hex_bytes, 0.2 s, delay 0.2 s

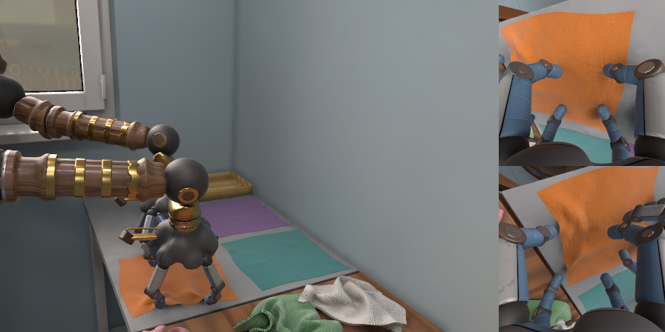R -124 512 810, -7 93 37, 57 -26 78, 120, tips 0 -70 179, 70 0 179, 0 70 179, -70 0 179. L -180 531 950, 9 95 -29, -89 21 41, 99, tips 0 61 178, 57 0 178, 0 -57 178, -57 0 178. Base. Camera 1341, 1 30 96, 100 -3 0

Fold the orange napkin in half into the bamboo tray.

8008008008008008006168008008008008008008008008008008008007F78178047DB7F780991C8007DD8017E780080080081D80181B801800800800800
